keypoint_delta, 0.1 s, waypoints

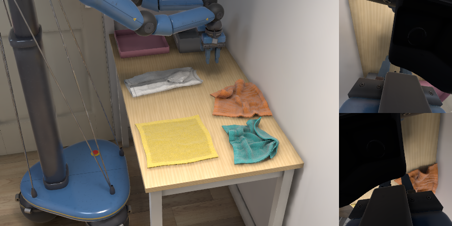R 185 976 1707, 0 100 -1, 99 0 15, 30. L 167 977 1825, 0 100 0, -99 0 -16, 30. Base. Camera 1093, 0 60 80, 100 0 0

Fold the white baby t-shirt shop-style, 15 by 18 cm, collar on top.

R497497495501501502501500502 L496497495502501501502501501 B473467530
